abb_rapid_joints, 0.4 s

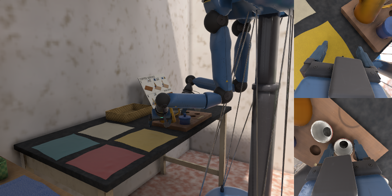R joints -17 -6 108 9 -87 -30, 425 -74 852, 20 22 -96, 74 -67 0, 66. L joints 48 -13 108 42 -98 -91, 363 305 865, 45 -50 -74, -75 -67 0, 94. Torso joints 737. Base. Camera -350 1354 1255, 59 -78 -18, -80 -60 -3
T_ROB_R: MoveAbsJ [-17.2,-6.5,108.3,8.7,-87.0,-30.0], vmax, fine, tool0;
T_ROB_R: g_MoveTo 65.7;
T_ROB_L: MoveAbsJ [47.6,-13.3,108.4,42.4,-97.6,-91.0], vmax, fine, tool0;
T_ROB_L: g_MoveTo 94.0;
Set_torso [737.2];
Set_base [0.0,0.0,0.0];

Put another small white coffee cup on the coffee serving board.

T_ROB_R: MoveAbsJ [-17.2,-6.3,109.4,8.7,-88.2,-29.8], vmax, fine, tool0;
T_ROB_R: g_MoveTo 66.9;
Set_base [-0.1,0.0,0.0];
